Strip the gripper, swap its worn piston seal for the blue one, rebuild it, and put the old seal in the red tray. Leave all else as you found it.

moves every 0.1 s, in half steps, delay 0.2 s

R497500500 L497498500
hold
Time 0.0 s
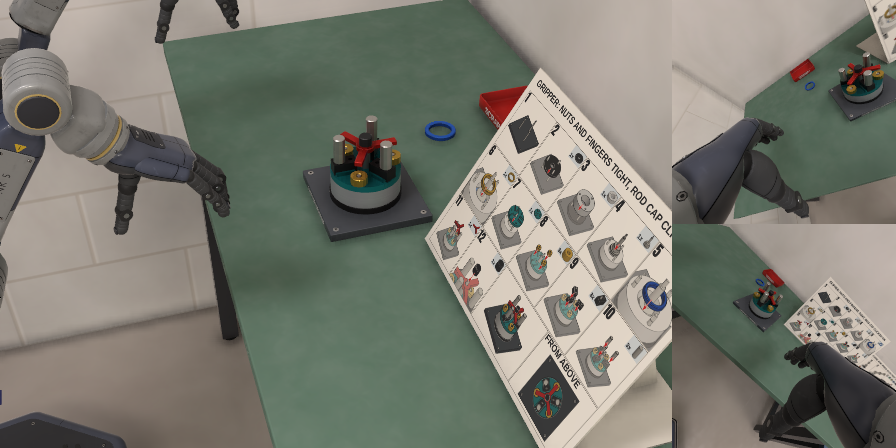C540 R448668462500600500590500543096t515488623i521606624m504606625r487607622l472604602e387682443 L444661567500600500410500457096t515512623i521394624m504394625r487393622l472396602e375671549

Re504500492
R499498498
Re503500487
hold
R497500500e501500486
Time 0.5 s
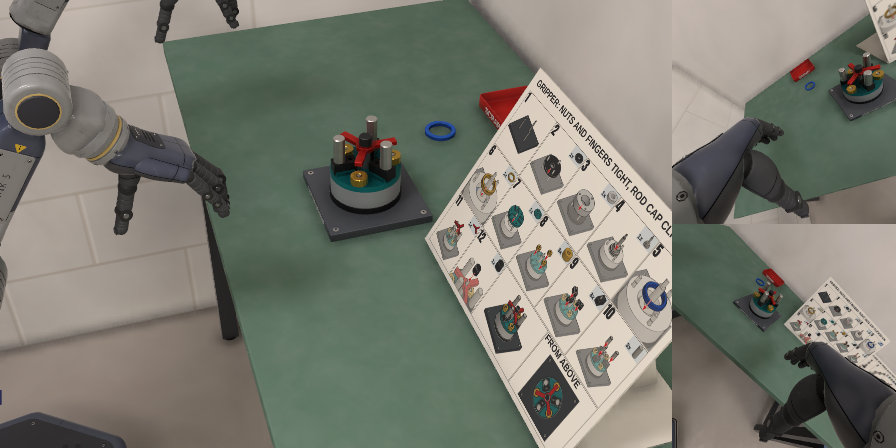C540 R448668462500600500590500543096t515488623i521606624m504606625r487607622l472604602e387682442 L444661567500600500410500457096t515512623i521394624m504394625r487393622l472396602e375671549

Re503500485
hold
Re504500486
hold
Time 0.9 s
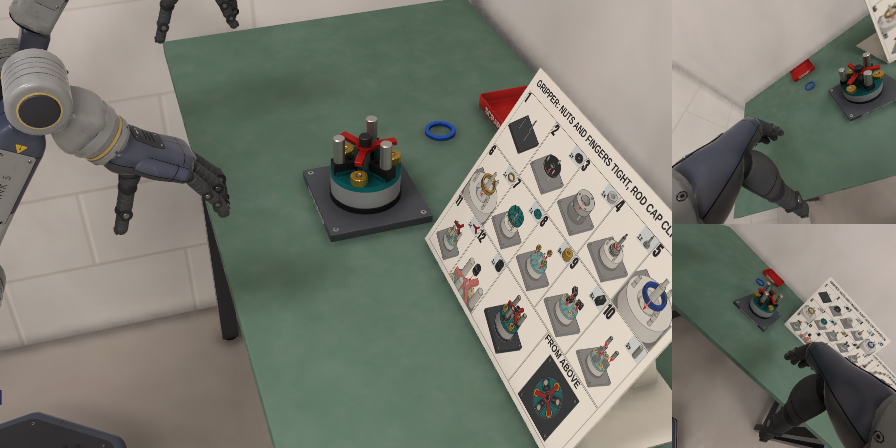C540 R448668462500600500590500543096t515488623i521606624m504606625r487607622l472604602e388682439 L444661567500600500410500457096t515512623i521394624m504394625r487393622l472396602e375671549

Re503498482
hold
Re505498481
Re507498476
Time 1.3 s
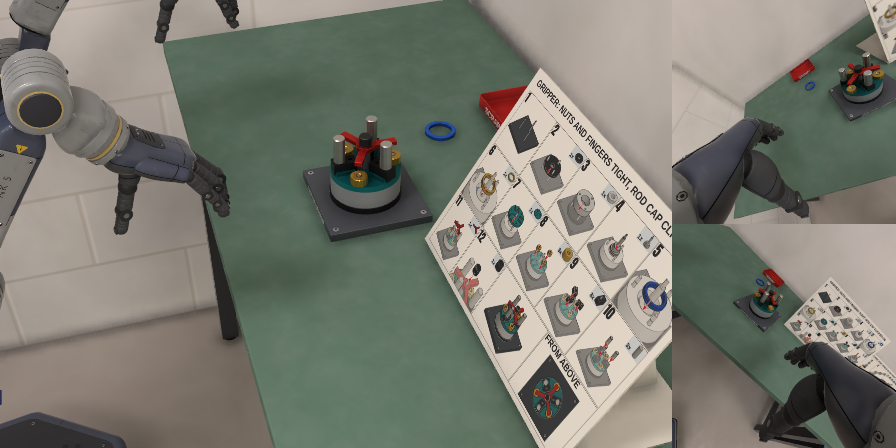C540 R448668462500600500590500543096t515488623i521606624m504606625r487607622l472604602e388682436 L444661567500600500410500457096t515512623i521394624m504394625r487393622l472396602e375671549

Re507498476
Re505496478
Re506496472
Re507494468
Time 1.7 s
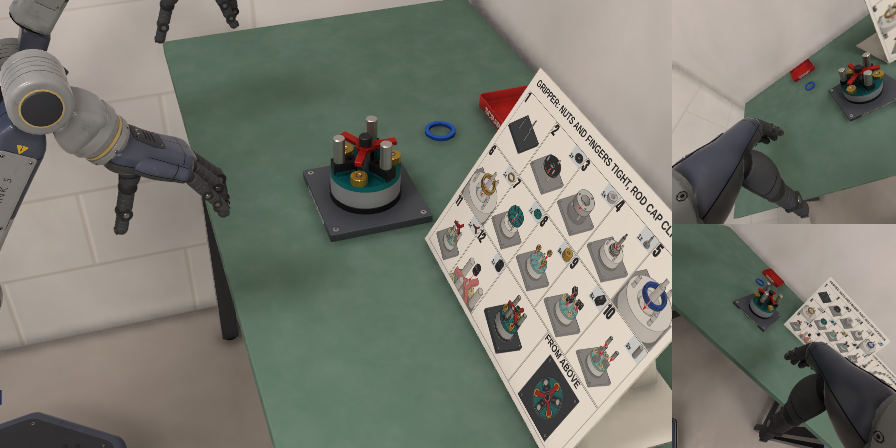C540 R448668462500600500590500543096t515488623i521606624m504606625r487607622l472604602e389682432 L444661567500600500410500457096t515512623i521394624m504394625r487393622l472396602e375671549

Re508492462
Re508490457
Re511486450
Re513482443
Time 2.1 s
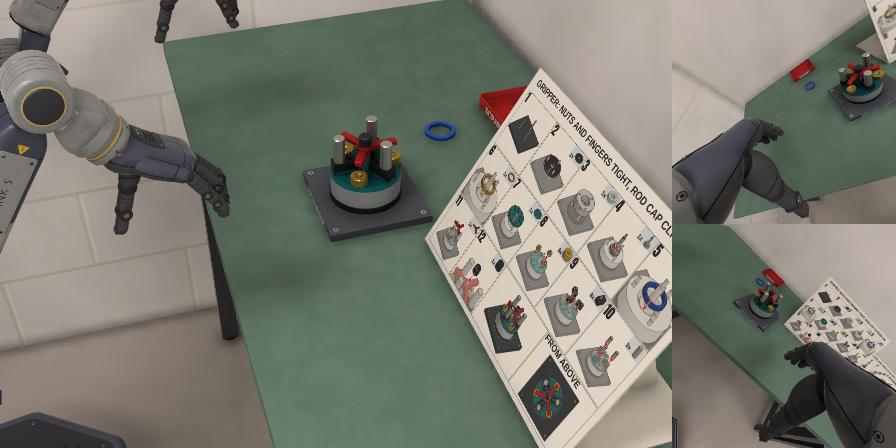C540 R448668462500600500590500543096t515488623i521606624m504606625r487607622l472604602e390680425 L444661567500600500410500457096t515512623i521394624m504394625r487393622l472396602e375671549

Re516476438
R497498500e518470431
Re520464429
Re520458429
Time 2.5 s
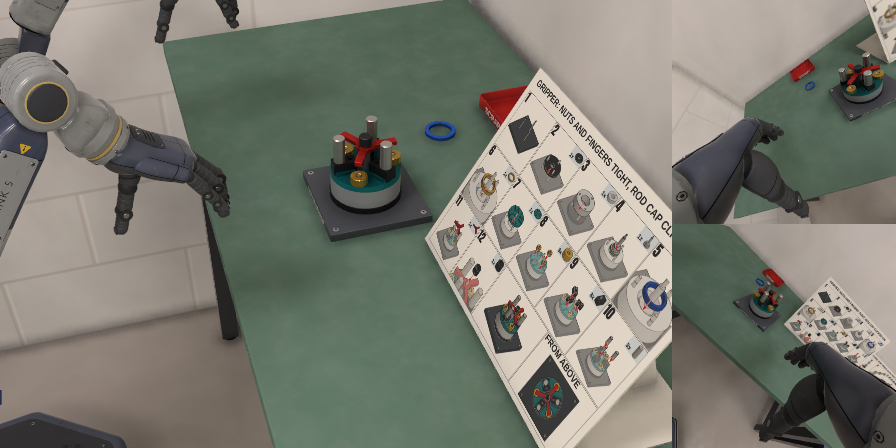C540 R448668462500600500590500543096t515488623i521606624m504606625r487607622l472604602e393677413 L444661567500600500410500457096t515512623i521394624m504394625r487393622l472396602e375671549

Re521452428
Re522444430
R500484497e533444442
R505464491e545454466
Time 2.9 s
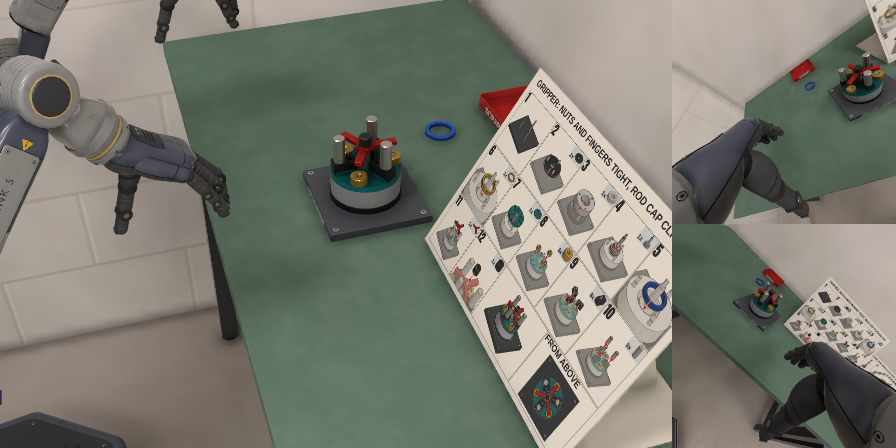C540 R448668462500600500590500543096t515488623i521606624m504606625r487607622l472604602e397667398 L444661567500600500410500457096t515512623i521394624m504394625r487393622l472396602e375671549

R509440485e559458480
R513422481e569442477
R517414476e561408458
R520414468e538392445 L497500500
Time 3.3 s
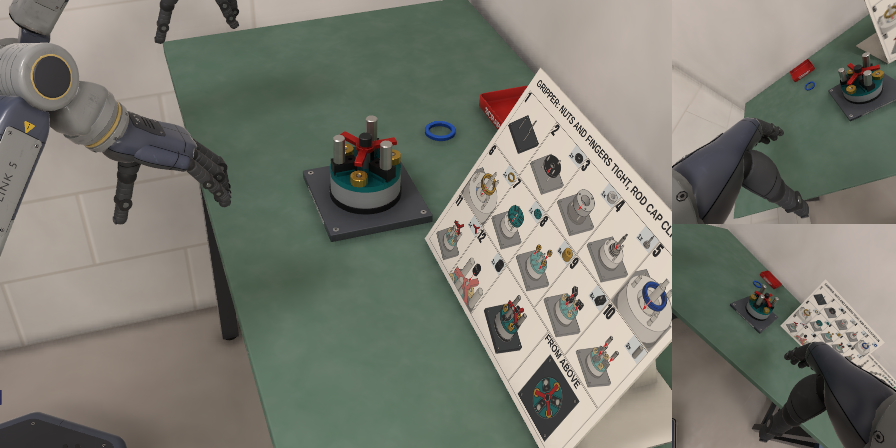C540 R449661460500600500590500543096t515488623i521606624m504606625r487607622l472604602e407656389 L444661567500600500410500457096t515512623i521394624m504394625r487393622l472396602e375671549

R527420457e514416457
R534430446e497452474
R542450437e485480481
R548468429e477496485
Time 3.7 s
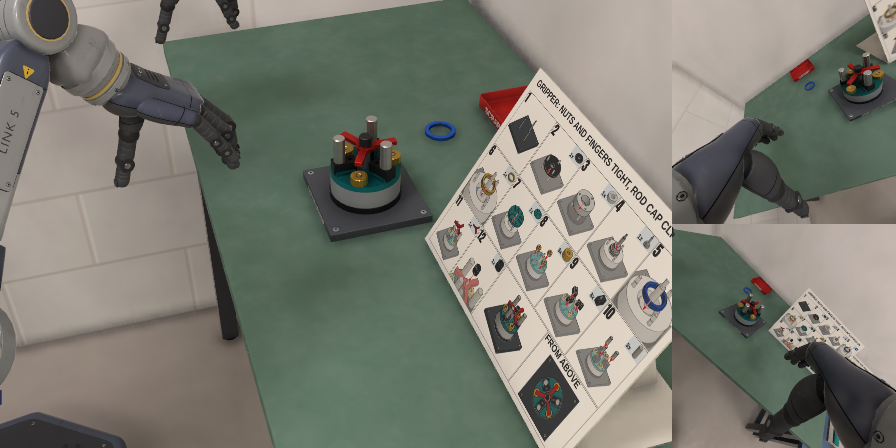C540 R454645454500600500590500543096t515488623i521606624m504606625r487607622l472604602e416637379 L444661567500600500410500457096t515512623i521394624m504394625r487393622l472396602e375671549

R546482433e480502491
R537494444e481504495
R520498465
R505498488
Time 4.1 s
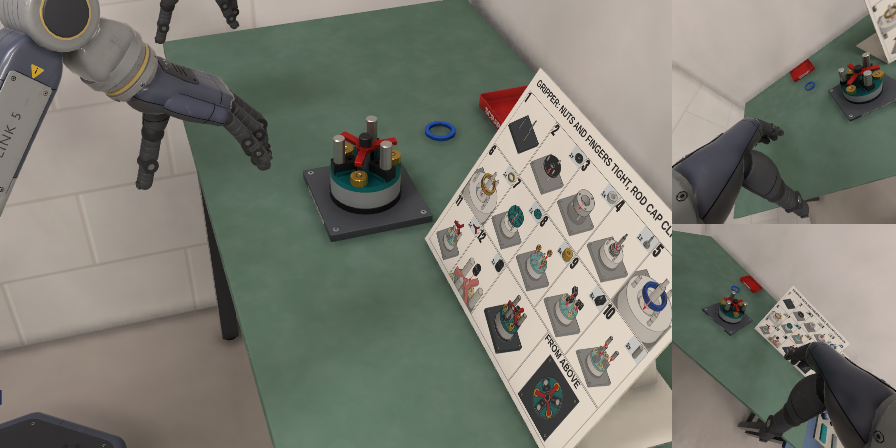C540 R465635438499600500590500543096t515488623i521606624m504606625r487607622l472604602e412634376 L444661567500600500410500457096t515512623i521394624m504394625r487393622l472396602e375671549

hold
hold
hold
hold
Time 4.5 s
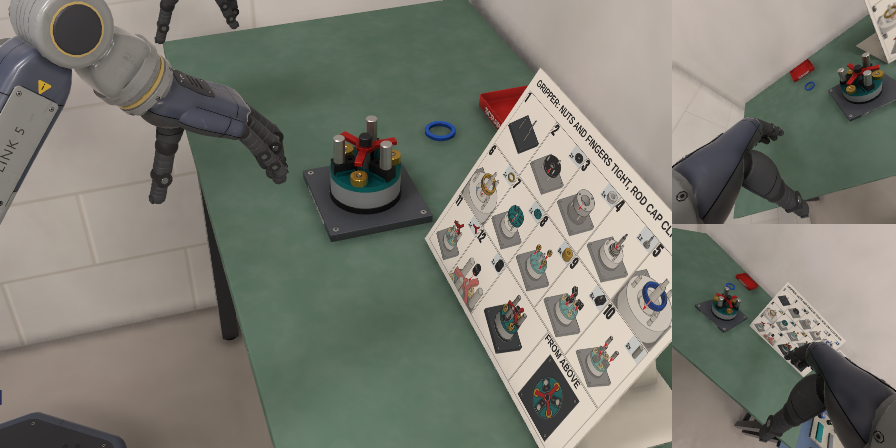C540 R468635434500600500590500543096t515488623i521606624m504606625r487607622l472604602e410635376 L444661567500600500410500457096t515512623i521394624m504394625r487393622l472396602e375671549

hold
R494498502
hold
hold
hold
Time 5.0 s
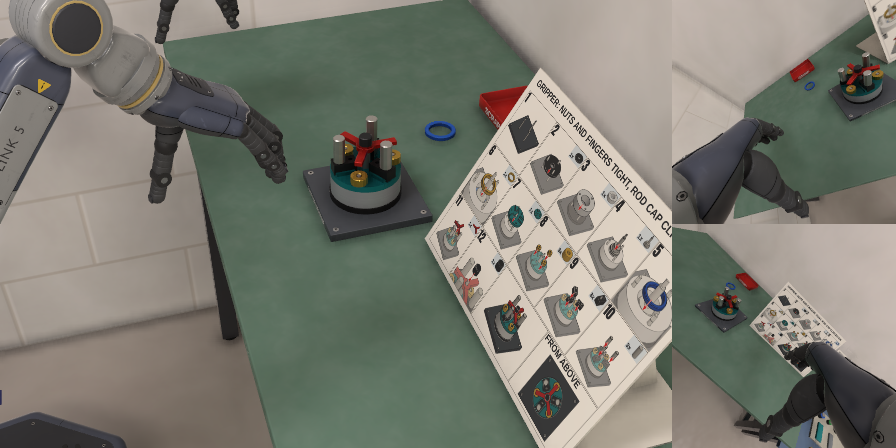C540 R468635434500600500590500543096t515488623i521606624m504606625r487607622l472604602e410635376 L444661567500600500410500457096t515512623i521394624m504394625r487393622l472396602e375671549

B504497497
B514491491
B527483484
B537476478
B544471473
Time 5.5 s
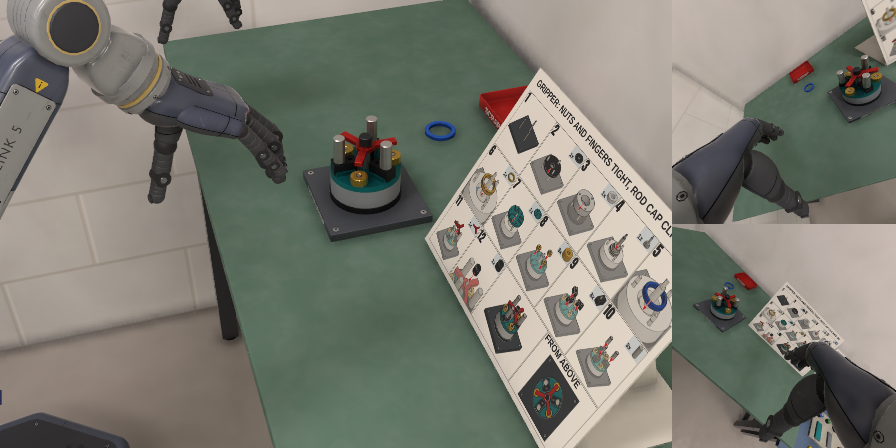C540 R469634432500600500591500542096t515488623i521606624m504606625r487607622l472604602e412635374 L447661565500600500409500458096t515512623i521394624m504394625r487393622l472396602e378671548

B548469471
B548470471
R492496499 B543472474
B535477478
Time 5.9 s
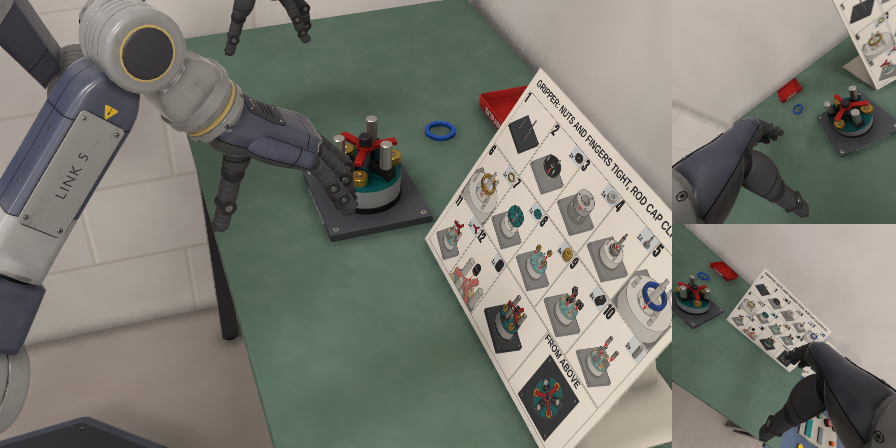C540 R486635421500600500593500536096t515488623i521606624m504606625r487607622l472604602e425635366 L472661556500600500407500464096t515512623i521394624m504394625r487393622l472396602e405671542

B525484484
B513492492
hold
hold
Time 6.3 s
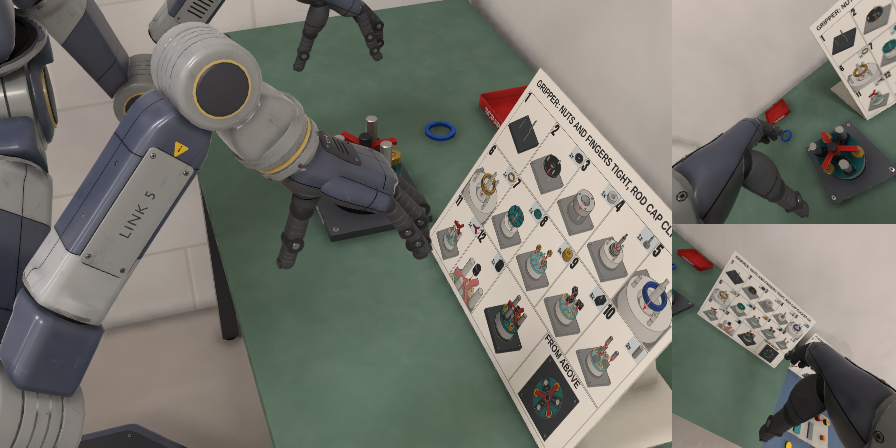C540 R503635406499600500596501529096t515488623i521606624m504606625r487607622l472604602e435635358 L501661541499600500404499472096t515512623i521394624m504394625r487393622l472396602e428671535

hold
hold
hold
hold
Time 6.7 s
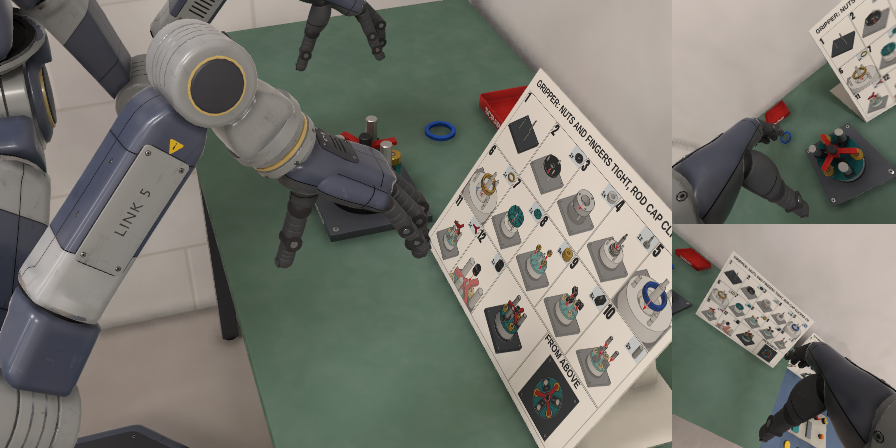C540 R502634406500600500596500528096t515488623i521606624m504606625r487607622l472604602e436634358 L500661541500600500404500472096t515512623i521394624m504394625r487393622l472396602e429671535

hold
hold
hold
hold
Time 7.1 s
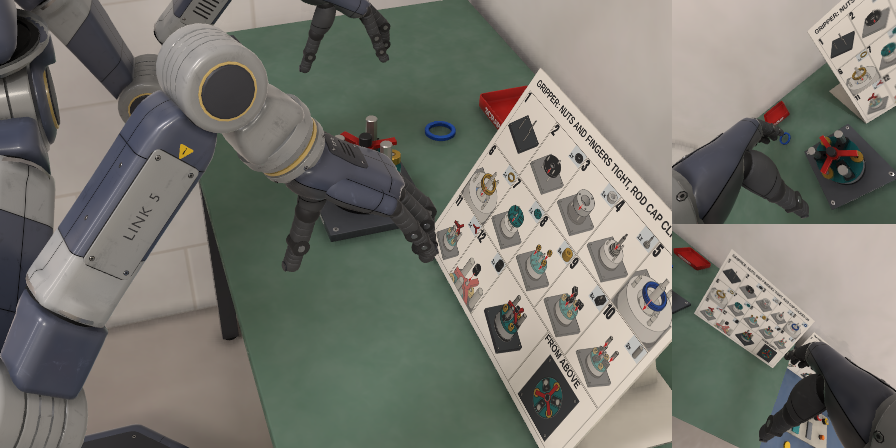C540 R504635406500600500596500528096t515488623i521606624m504606625r487607622l472604602e436635358 L501661541499600500404499472096t515512623i521394624m504394625r487393622l472396602e429671535

L502498499
L508492494500506497500
L514482486502514493500e509492511
L523472478504522489500e513488523
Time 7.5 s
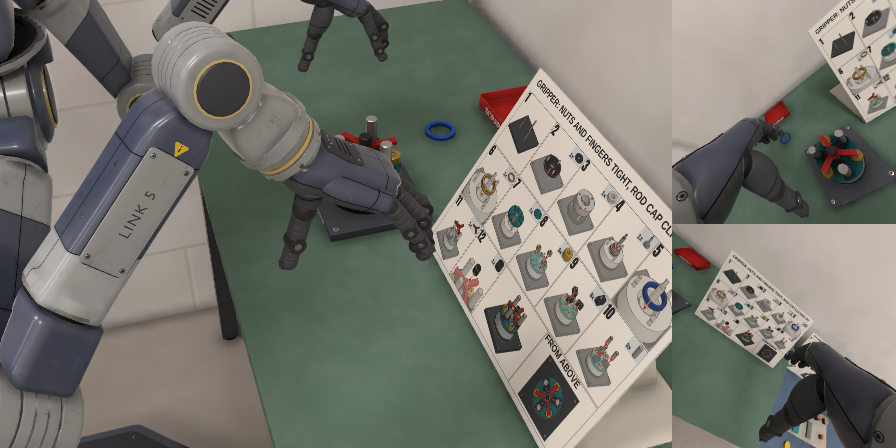C540 R503634406500600500596500528096t515488623i521606624m504606625r487607622l472604602e436635358 L501661541500600500404500472096t515512623i521394624m504394625r487393622l472396602e429671535

L533464468504528486500e519482529
L538456458504536483500e524478535
L537452451506542482500e526472544
L535454445509546482500e525466552
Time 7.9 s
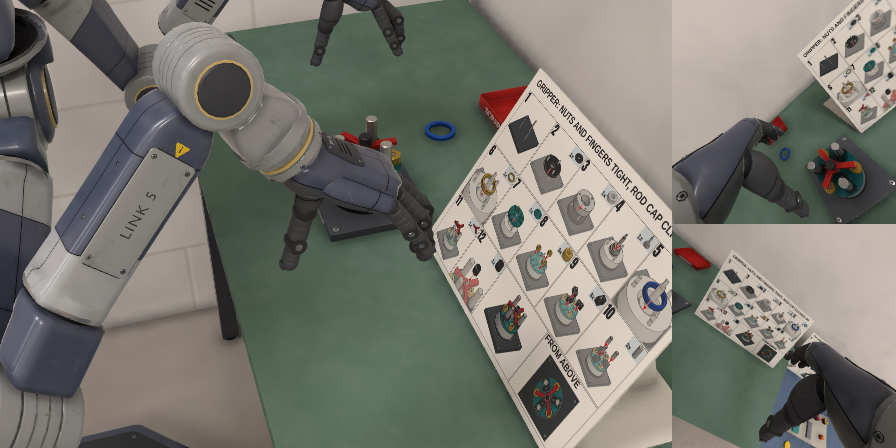C540 R503634406500600500596500528096t515488623i521606624m504606625r487607622l472604602e436635358 L507656536507600502401507487096t515512623i521394624m504394625r487393622l472396602e432668539

L530458442510550484500e523460559
L521466444510550487500e519454564
L512478449511550491500e514450571
L501494457510548497500e507444575
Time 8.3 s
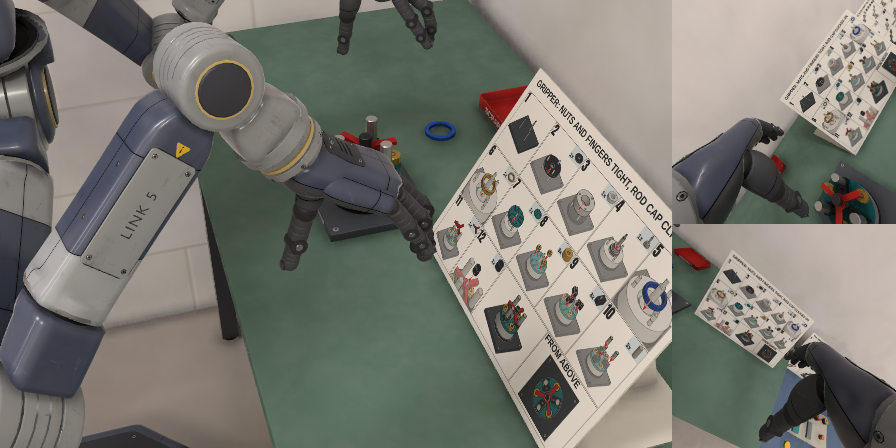C540 R503635406500600500596500528096t515488623i521606624m504606625r487607622l472604602e436635358 L516646524520598505404519522096t515512623i521394624m504394625r487393622l472396602e438661550

L493510469507544502500e498440577
L487524485505538506500e491436577
L484536500505530512500e484438572
L481542515501522514500e479438566
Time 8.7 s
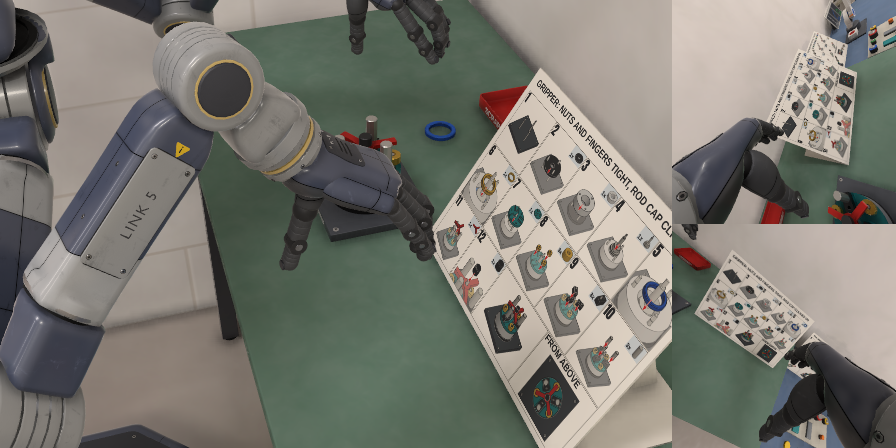C540 R503635406500600500596500528096t515488623i521606624m504606625r487607622l472604602e436635358 L518644514524597505419518556096t515512623i521394624m504394625r487393622l472396602e440648566

L479544528498516517500e473440561
L478544539497508518500e472440554
L480540545498502517500e472450544
L480536545497500515500e472458536
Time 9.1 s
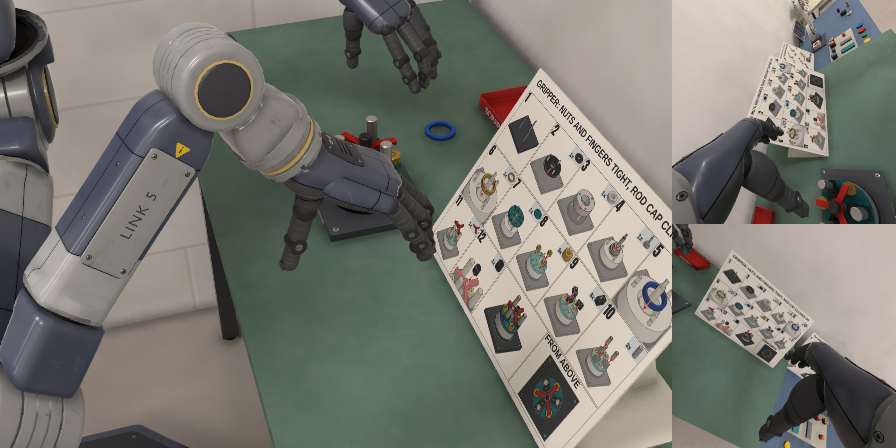C540 R503635406500600500596500528096t515488623i521606624m504606625r487607622l472604602e436635358 L514653516514599503429508570096t515512623i521394624m504394625r487393622l472396602e435635581

L483528540495498512500e473464530
L487520534496496508500e481468521
L490514526499496506500e487480513
L493508514e497488505
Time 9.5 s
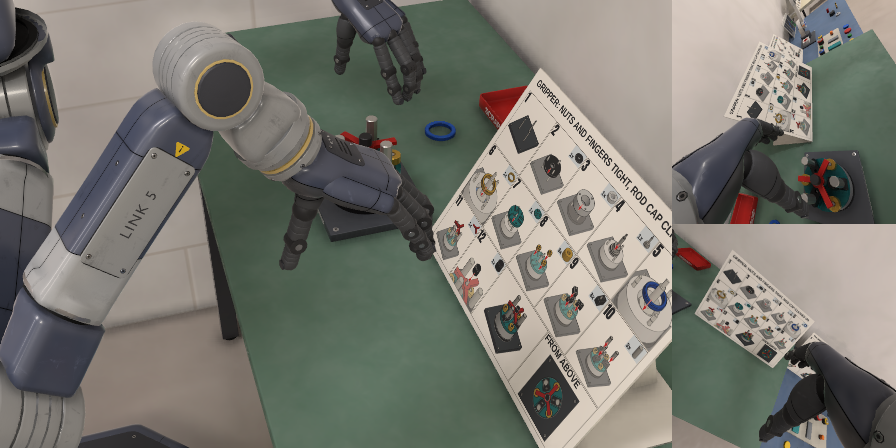C540 R503635406500600500596500528096t515488623i521606624m504606625r487607622l472604602e436635358 L510661525503600501429502570096t515512623i521394624m504394625r487393622l472396602e429625589

hold
L497498500498500501500
L497498500
hold
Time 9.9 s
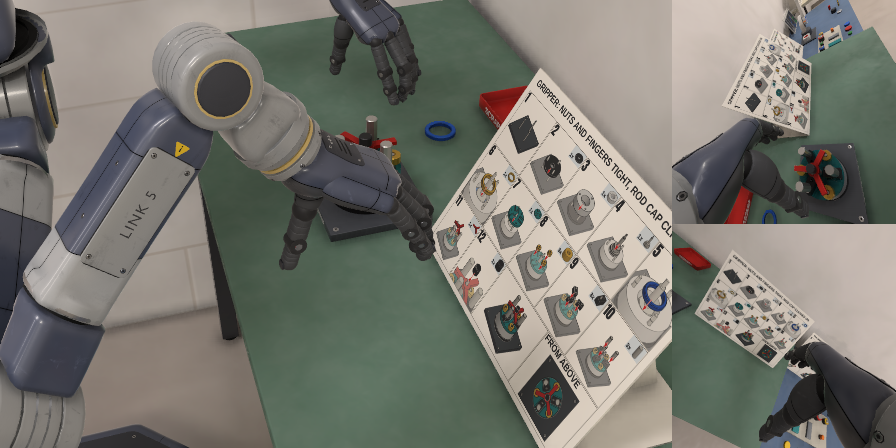C540 R503635406500600500596500528096t515488623i521606624m504606625r487607622l472604602e436635358 L509664529500600500427500569096t515512623i521394624m504394625r487393622l472396602e427621591

hold
hold
hold
L496498501
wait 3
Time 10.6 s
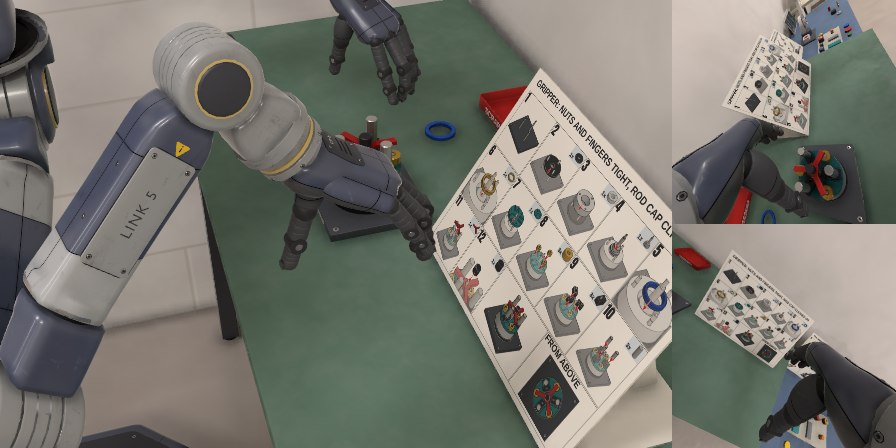C540 R503635406500600500596500528096t515488623i521606624m504606625r487607622l472604602e436635358 L509663529500600500428500569096t515512623i521394624m504394625r487393622l472396602e427622591

hold
Li501500500r500513502l500503502
Li502500500m501500500r500546492l502524507
Lm502500500r502562468l506556494
Li502500500r503551450l507562465
Lr502523453l505539452
Lr501505474l501511465
